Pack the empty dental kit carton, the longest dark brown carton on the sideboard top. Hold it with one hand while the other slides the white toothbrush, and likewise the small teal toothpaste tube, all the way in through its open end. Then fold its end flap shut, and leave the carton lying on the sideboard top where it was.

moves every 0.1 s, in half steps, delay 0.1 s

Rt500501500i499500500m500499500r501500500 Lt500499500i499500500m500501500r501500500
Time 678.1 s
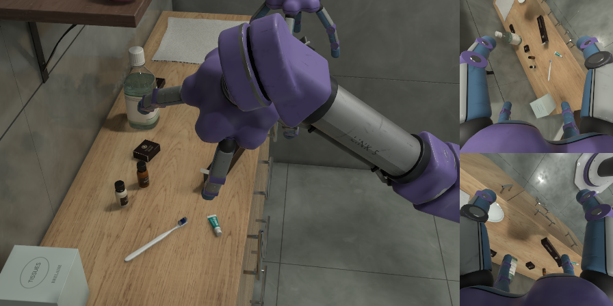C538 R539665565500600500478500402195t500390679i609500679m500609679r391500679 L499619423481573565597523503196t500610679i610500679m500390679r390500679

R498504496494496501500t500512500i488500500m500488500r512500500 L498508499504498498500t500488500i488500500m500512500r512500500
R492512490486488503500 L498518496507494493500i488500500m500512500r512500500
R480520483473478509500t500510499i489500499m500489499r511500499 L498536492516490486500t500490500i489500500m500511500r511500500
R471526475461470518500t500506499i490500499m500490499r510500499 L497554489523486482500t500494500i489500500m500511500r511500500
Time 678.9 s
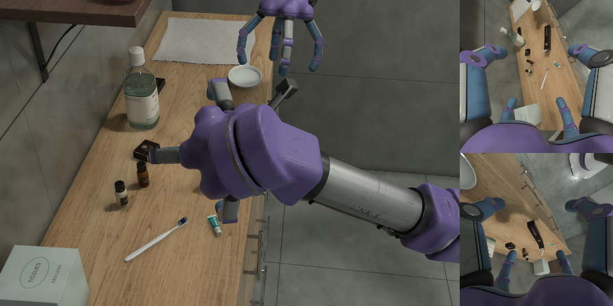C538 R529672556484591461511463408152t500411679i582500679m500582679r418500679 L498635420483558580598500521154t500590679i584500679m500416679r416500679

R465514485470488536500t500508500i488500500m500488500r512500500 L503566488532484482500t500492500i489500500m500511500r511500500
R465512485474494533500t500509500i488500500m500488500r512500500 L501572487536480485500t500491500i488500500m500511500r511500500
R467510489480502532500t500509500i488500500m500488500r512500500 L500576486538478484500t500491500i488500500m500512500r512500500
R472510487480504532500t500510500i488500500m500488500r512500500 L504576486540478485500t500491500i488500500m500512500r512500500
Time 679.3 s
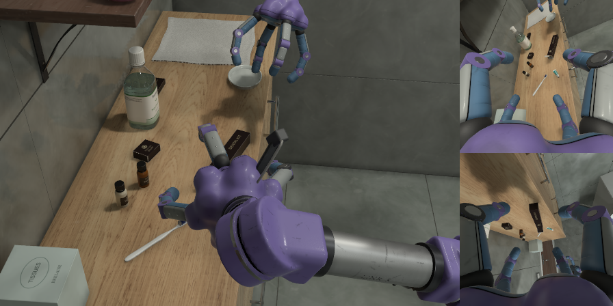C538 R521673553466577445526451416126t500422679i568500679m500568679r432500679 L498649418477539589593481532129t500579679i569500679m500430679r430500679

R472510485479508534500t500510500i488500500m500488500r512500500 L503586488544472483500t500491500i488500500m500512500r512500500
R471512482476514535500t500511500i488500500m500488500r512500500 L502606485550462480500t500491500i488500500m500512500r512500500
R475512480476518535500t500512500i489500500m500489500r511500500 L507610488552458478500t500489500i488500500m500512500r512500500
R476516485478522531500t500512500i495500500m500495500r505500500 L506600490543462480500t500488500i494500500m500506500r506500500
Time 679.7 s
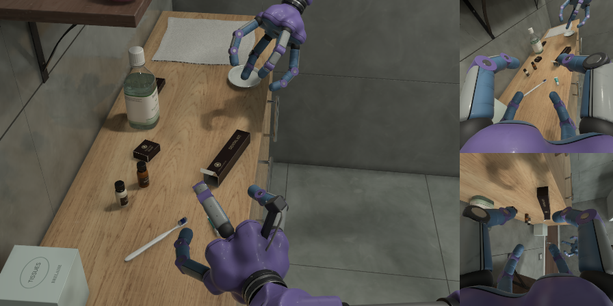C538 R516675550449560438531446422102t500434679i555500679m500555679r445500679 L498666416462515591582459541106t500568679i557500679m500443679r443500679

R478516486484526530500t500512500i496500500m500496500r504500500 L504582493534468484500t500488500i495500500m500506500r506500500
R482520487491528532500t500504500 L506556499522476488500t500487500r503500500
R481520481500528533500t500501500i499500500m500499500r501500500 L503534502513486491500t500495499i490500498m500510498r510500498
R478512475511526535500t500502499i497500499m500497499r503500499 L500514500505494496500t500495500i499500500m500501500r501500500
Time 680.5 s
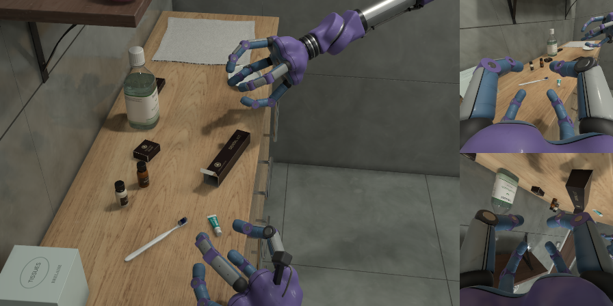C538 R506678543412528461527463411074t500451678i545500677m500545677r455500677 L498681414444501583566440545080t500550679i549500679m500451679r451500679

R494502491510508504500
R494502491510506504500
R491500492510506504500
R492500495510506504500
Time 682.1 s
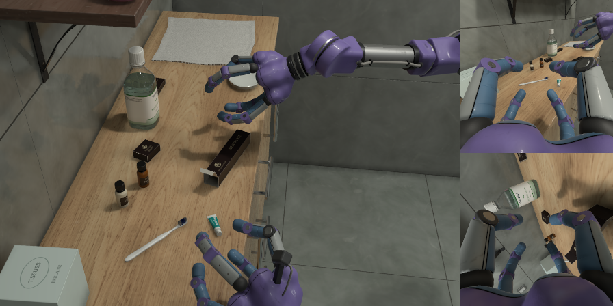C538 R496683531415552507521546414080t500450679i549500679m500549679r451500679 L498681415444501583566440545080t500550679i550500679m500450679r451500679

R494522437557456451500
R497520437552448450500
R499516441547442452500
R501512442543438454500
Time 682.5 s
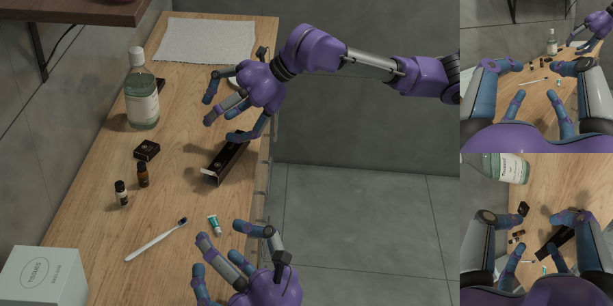C538 R496688519432574505560559446080t500450679i549500679m500549679r451500679 L498681415444501583566440545080t500550679i550500679m500450679r451500679

R502508447539432456500
R503504454535430458500
R503500464529430461500
R503500473524434465500
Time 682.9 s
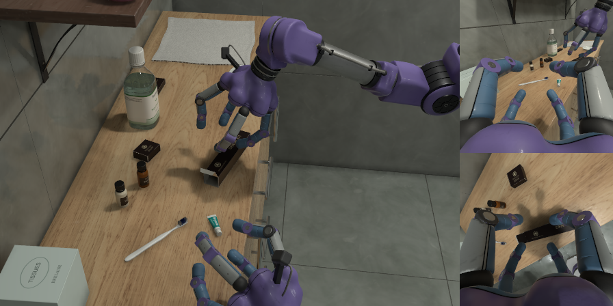C538 R498690508459591500591541506080t500450679i549500679m500549679r451500679 L498681415444501583566440545080t500550679i550500679m500450679r451500679

R501500484519448474500
R501500494512464481500
R501500498506482490500
R500500500502494497500
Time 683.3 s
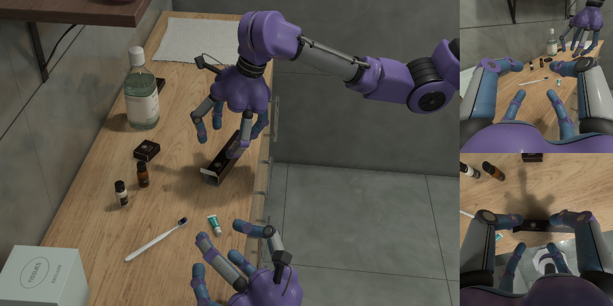C538 R498690505472596499590527535080t500450679i549500679m500549679r451500679 L498681414444501583566440545080t500550679i550500679m500450679r451500679

hold
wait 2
R498506499500500496500
R497516498500500488500
R490532496499502478500
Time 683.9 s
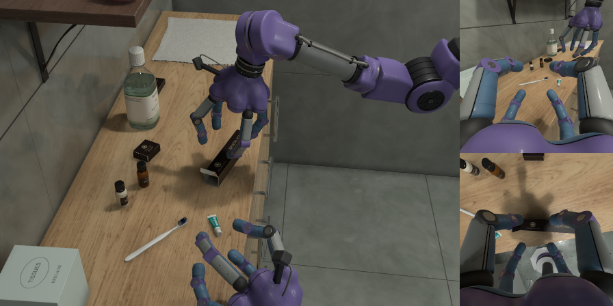C538 R498690505473596499590525536080t500450679i549500679m500549679r451500679 L498681415444501583566440545080t500550679i550500679m500450679r451500679

R489544495500502469500
R488554493501502468500
R493556493501500472500
R496554495501500484500
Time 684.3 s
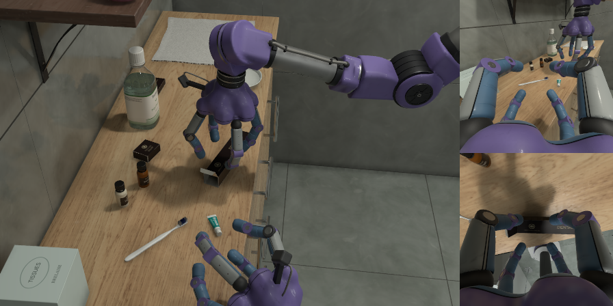C538 R497701504495600500594504535080t500450679i549500679m500549679r451500679 L498681414444501583566440545080t500550679i550500679m500450679r451500679

R497546501
R500536500
R500522500
R500512500
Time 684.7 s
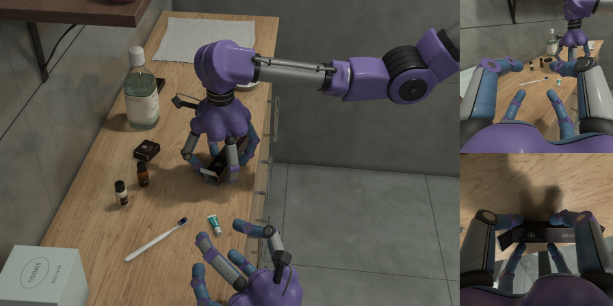C538 R497710504500600500594500535080t500450679i549500679m500549679r451500679 L498681415444501583566440545080t500550679i550500679m500450679r451500679

R500504500500500500500
hold
hold
hold
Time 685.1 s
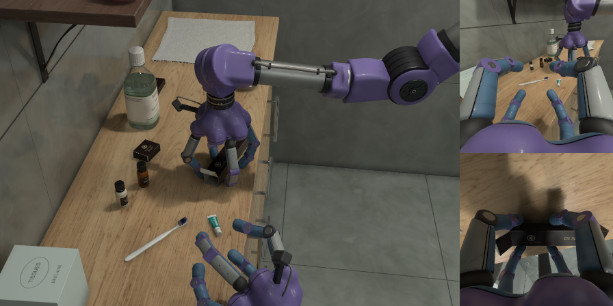C538 R497710504500600500594500535080t500450679i549500679m500549679r451500679 L498681414444501583566440545080t500550679i550500679m500450679r451500679

Rt500504500i496500500m500496500r505500500
hold
Rt500504500i495500500m500495500
Rt500504500i495500500m500495500r505500500
Rt500504500i496500500m500496500
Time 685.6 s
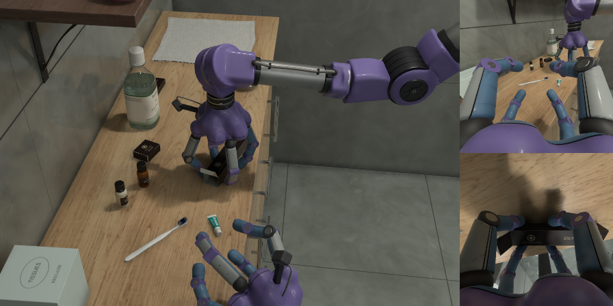C538 R497710504500600500594500535069t500455679i544500679m500544679r456500679 L498681414444501583566440545080t500550679i550500679m500450679r451500679

Rt500504500i495500500m500495500r505500500
Rt500504500i495500500m500495500r505500500
Rt500504500i495500500m500495500r505500500
Rt500504500i495500500m500495500r505500500
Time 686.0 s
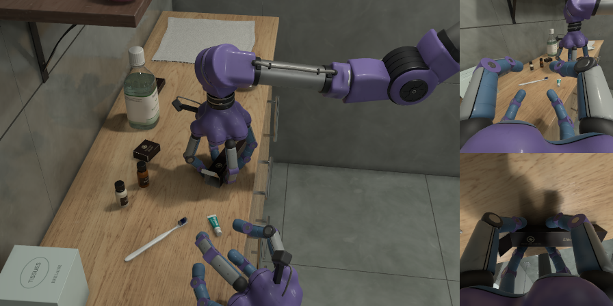C538 R497710504500600500594500535059t500460679i539500679m500539679r462500679 L498681414444501583566440545080t500550679i550500679m500450679r451500679

Rt500504500i501500500m501500500r501500500
Rt500502499i496500498m500496498r504500498
Rt500504498i491500497m500491497r508500497
Rt500504498i490501497m500490497r509499497
Ri492501497m501493497
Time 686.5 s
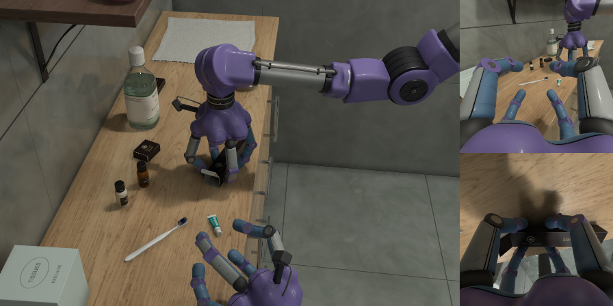C538 R497710504500600500594500535055t500462678i537499678m499537678r464501678 L498681414444501583566440545080t500550679i550500679m500450679r451500679

Rt500504498i494503498m503495498r506497498
Rr505497498
Rr505496498
Rm504495498
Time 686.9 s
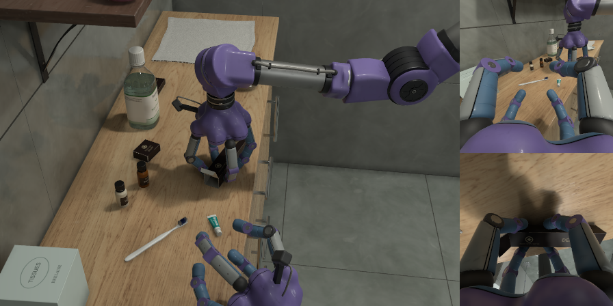C538 R497710504500600500594500535053t500463678i535498678m498535678r466502678 L498681414444501583566440545080t500550679i550500679m500450679r451500679

hold
hold
Ri494504498m504495498r505495498
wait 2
R500490500i494505497m505495498r504494498
R500476500
R500456500
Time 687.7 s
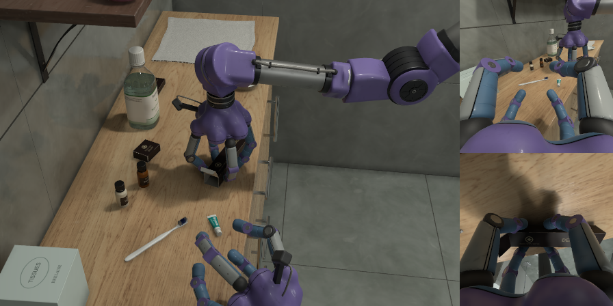C538 R497709504500600500594500535053t500462678i535499678m498535678r466501678 L498681414444501583566440545080t500550679i550500679m500450679r451500679

R497442493497506501500
R487442468487526509500
R477450443476548516500i494505498m506496498
R471462425466564516500
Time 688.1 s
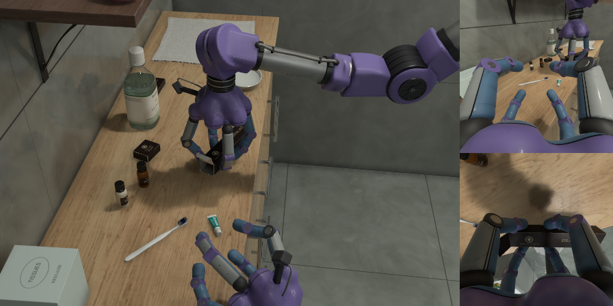C538 R494697497493599492598508517053t500462678i535499678m498535678r466501678 L498681414444501583566440545080t500550679i550500679m500450679r451500679

R469470422459574517500
R470476424457578513500
R471476430456578510500
R472478435454576506500
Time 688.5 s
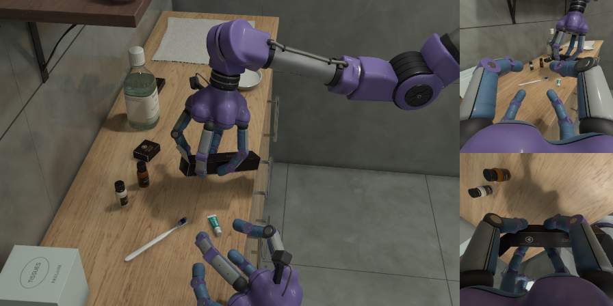C538 R488691483476594475593515467053t500462678i535499678m499535677r466501678 L498681415444501583566440545080t500550679i550500679m500450679r451500679

R473480438451576502500
R472482443449574499500
R472482443447572498500
R474484444446572497500
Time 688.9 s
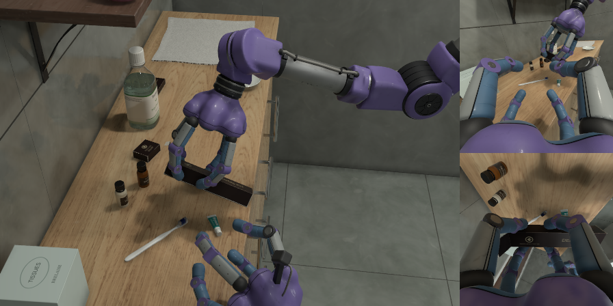C538 R481687469458582462562494421053t500462678i535499678m499535677r466501678 L498681414444501583566440545080t500550679i550500679m500450679r451500679

R476484445444570495500
R477486446444562495500
R479486451447552498500
R486492463461538499500
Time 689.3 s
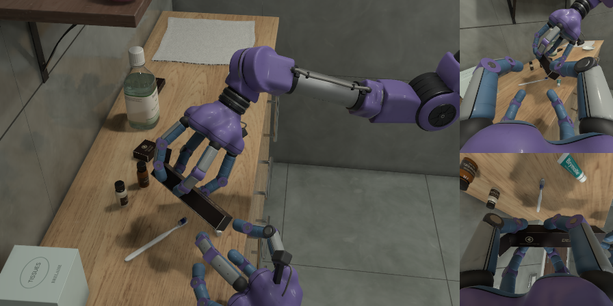C538 R475682457440566455515454412053t500462678i535499678m499535677r466501678 L498681415444501583566440545080t500550679i550500679m500450679r451500679

R492494476474524500500
R496498488487512501500
hold
R500500500
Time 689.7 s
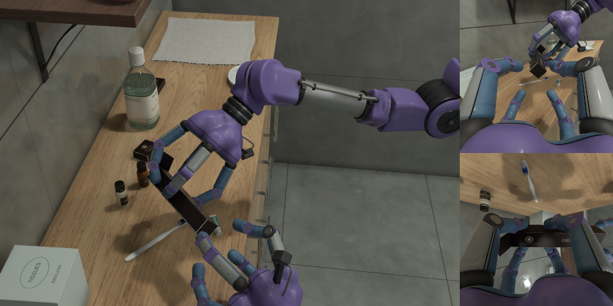C538 R474681453435561455505444417053t500462678i535499678m499535677r466501678 L498681415444501583566440545080t500550679i550500679m500450679r451500679

hold
hold
L496500507
L490500515499498502500
L483500532498498503500
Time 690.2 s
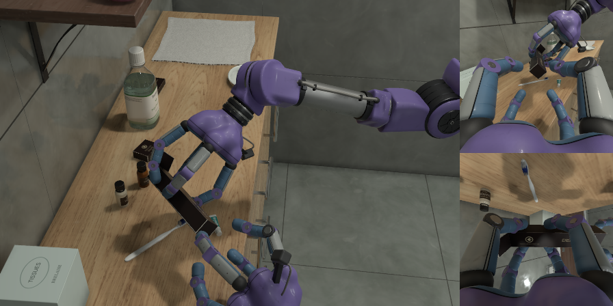C538 R474681453435561455505444417053t500462678i535499678m499535677r466501678 L497681416444501583566441546080t500550679i550500679m500450679r451500679

L475500543498498503500
L467500548498498503500
L466502550
L466500550
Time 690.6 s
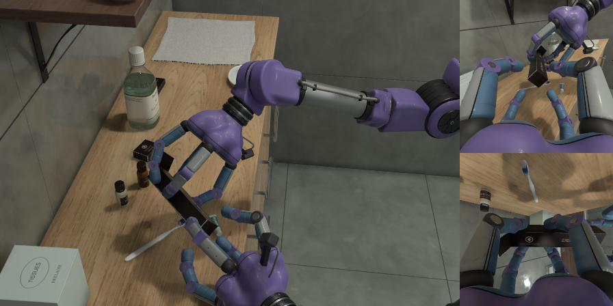C538 R474681453435561455505444417053t500462678i535499678m499535677r466501678 L491682425443500582567443547080t500550679i550500679m500450679r451500679

L470500547
L476500535
L484500521
hold
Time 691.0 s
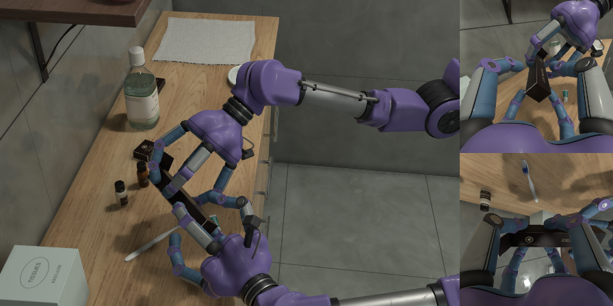C538 R474681453435561455505444417053t500462678i535499678m499535677r466501678 L486682433443501582567443547080t500550679i550500679m500450679r451500679

L498500503
hold
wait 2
Lt500495500i495500500m500505500r505500500
hold
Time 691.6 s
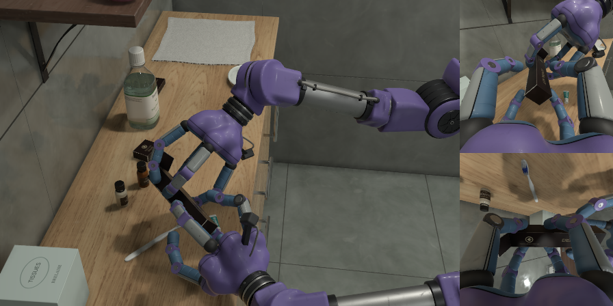C538 R474681453435561454506444417053t500462678i535499678m499535677r466501678 L486682433443501582567443547078t500549679i549500679m500451679r451500679

Lt500495500i494500500m500505500r506500500
Lt500495500i494500500m500506500r506500500
Lt500495500i495500500m500505500r506500500
Lt500495500i494500500m500506500r506500500
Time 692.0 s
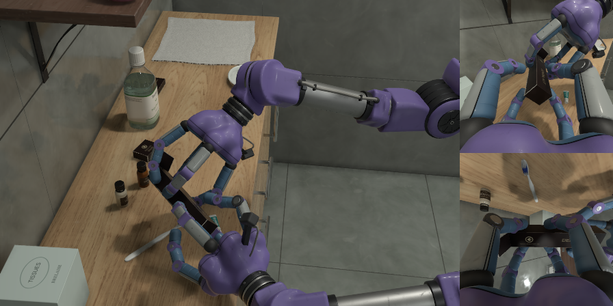C538 R474681453435561454506444417053t500462678i535499678m499535677r466501678 L486682433443501582567443547064t500542679i541500679m500458679r459500679

Rt500505498i494506498 Lt500495500i494500500m500506500r506500500
Lt500495500i494500500m500506500r506500500
Lt500495500i494500500m500506500r506500500
Lt500495500i494500500m500506500r506500500
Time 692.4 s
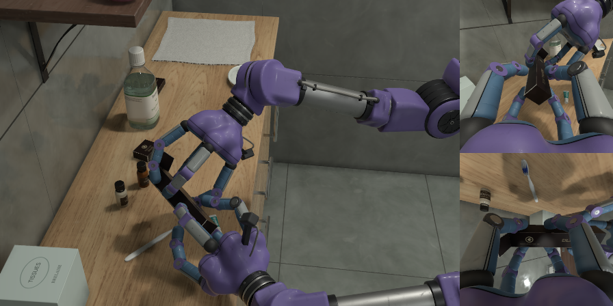C538 R474681453435561454506444417053t500463678i535499678m499535678r466501678 L486682433443501582567443547051t500535679i535500679m500465679r466500679

Lt500495500i494500500m500506500r506500500
Lt500495500i494500500m500506500r506500500
Lt500495500i494500500m500506500r506500500
Lt500495500i494500500m500506500r506500500
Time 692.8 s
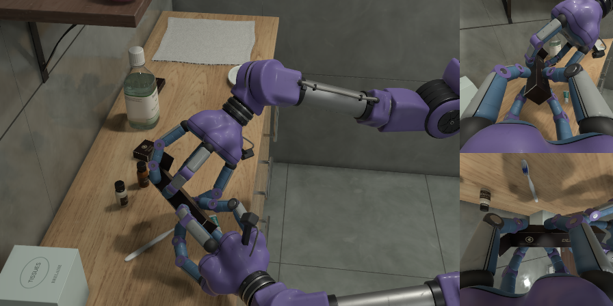C538 R474681453435561454505444417053t500463678i535499678m499535678r466501678 L486682433443501582567443547037t500529679i528500679m500472679r473500680

Lt500495500i494500500m500506500r501500500
Lt500499500i499500499m500506500r501500499
Lm500506499
Lt500501499m500504499
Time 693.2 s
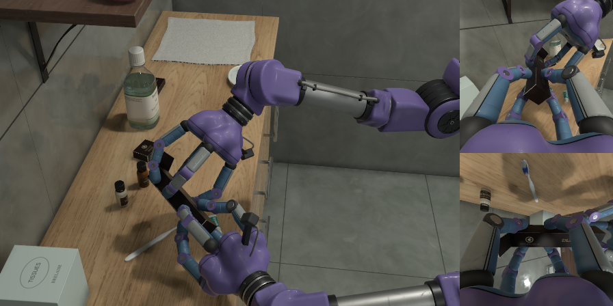C538 R474681453435561455505444417053t500463678i535499678m499535678r466501678 L486682433443501582567443547030t500527680i527500680m500478680r473500680

Lt500494498i491500497m500504497r507500497
Lt500491496i487500495m500508495r511500495
Lt500492497i489500496m500507496r510500496
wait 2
Rt500502499i497503499m503497499r502497499 Lr510501496
Rt500501500i499500500m500499500r501500500 Lm500508496
Rt500498500i502500500m500502500r498500500 Lt500493497i489501495
Rt500496500i505500500m501504500r496499500
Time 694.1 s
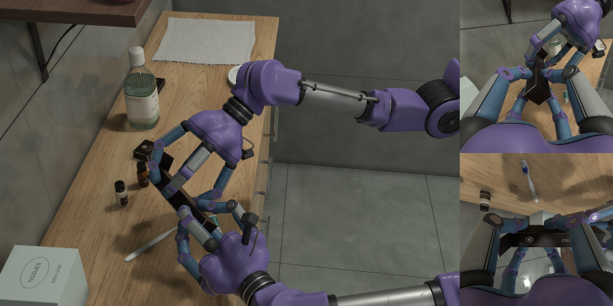C538 R474681453435561454505444417054t500462678i536499678m497536678r465502678 L486682433443501582567443547028t500526679i525499679m500479679r474500680

Rt500488500i513501500m502513500r487499500
Rt500487501i513501501m502514501r485498501
Rt500493501i509501501m501510501r490499501
Rm501504501
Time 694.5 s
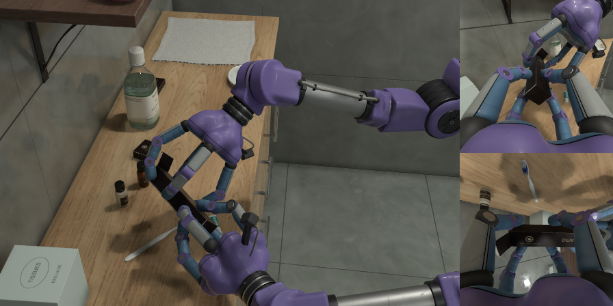C538 R474681453435561454506444417080t500449678i549500679m500549678r451500678 L486682433443501582567443547028t500526679i525500679m500479679r474500680

hold
hold
R503496502
R510490506
R519482514
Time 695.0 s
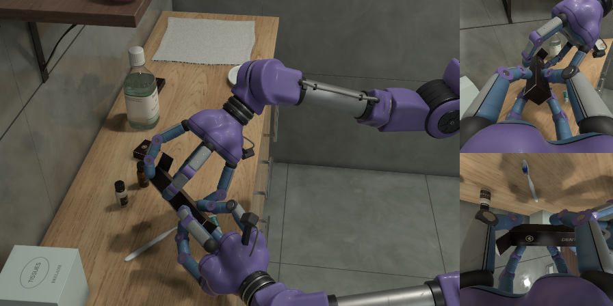C538 R475680454435560454505444417081t500450679i549500679m500550679r451500679 L486682433443501582567443547028t500526679i525500679m500479679r474500680

R531474522
R535462520500498500500
R531450507501496503500
R518432495505494508500 L503498495502500501500
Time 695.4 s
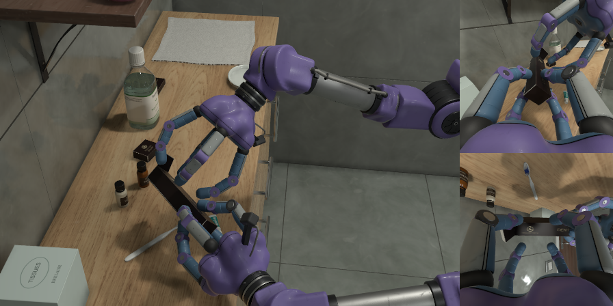C538 R480674457435560454506444417081t500450679i549500679m500550679r451500679 L486682433443501582567443547028t500526679i525500679m500479679r474500680

R502410485513490513500 L507496488502502501500
R485396493521490516500 L518494476504506500500
R472396515531494515500 L529492461509512501500
R460422541537500509500 L535492451511516502500t500492497i489502495r511501495
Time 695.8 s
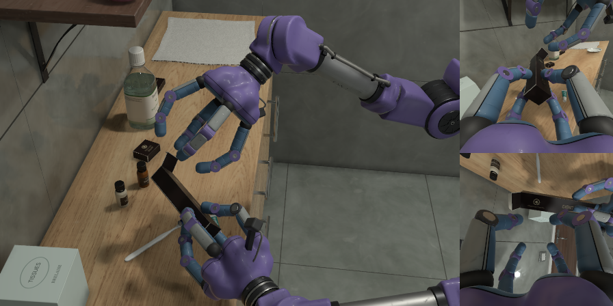C538 R479653457431559459517458411080t500450679i549500679m500550679r451500679 L490680429447498584569442542028t500526679i525500679m500479679r474500680

R450464561543506499500 L538488446510516504500t500492496i488502494m501510495r513501494
R455522561541510488500 L538488446510516504500t500491496i487502494
R470568540529510480500 L540488447511518502500
R488602516517508477500 L540488445511518502500
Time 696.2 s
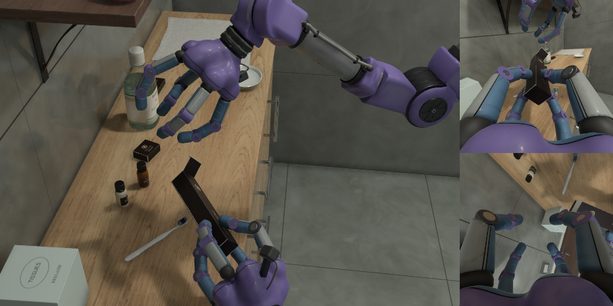C538 R471652468433570477512480403080t500450679i549500679m500550679r451500679 L497678419455492589574441532027t500525679i525500679m500479679r474500679

R501614498509504478500 L540488445511518502500
R511614486507502478500 L540486447511518502500
R518612478504500479500 L539488449510518504500
R523600474500500481500 L532490456508516503500
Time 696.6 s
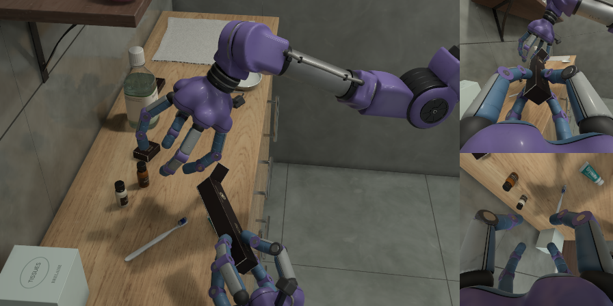C538 R472675468444582484507485401080t500450679i549500679m500550679r451500679 L506675408466485593577440519027t500525679i525500679m500479679r474500679

R523582474498500485500 L522492469506512501500
R518560478497500489500 L513494482
R513540487498500492500 L507498493502504501500
R509522494
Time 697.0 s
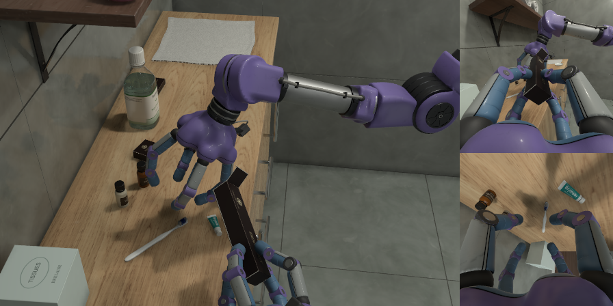C538 R476692463453587483506484402080t500450679i549500679m500550679r451500679 L510674403472482594579440512027t500525679i525500679m500479679r474500679

hold
hold
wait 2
R495508497503500492500t500512500i488500500m500488500r511500500
R493518493506500483500
